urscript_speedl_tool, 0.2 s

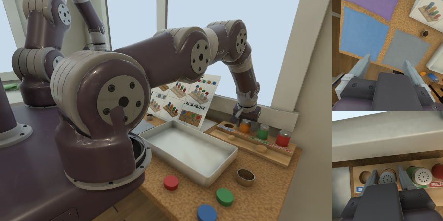R 375 334 671, 32 87 38, 76 0 -65, 56. L -318 147 865, 5 100 7, 82 0 -57, 94. Base. Camera 393, 1 37 93, 100 -2 0

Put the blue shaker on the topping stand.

speedl(in_tool([-0.031, 0.001, -0.126, 0.00, 0.00, 0.00]), a=5) # right
rq_move(95) # right
speedl(in_tool([0.000, 0.000, 0.000, 0.00, 0.00, 0.00]), a=5) # left
rq_move(0) # left
set_base([0.000, 0.000, 0.00])
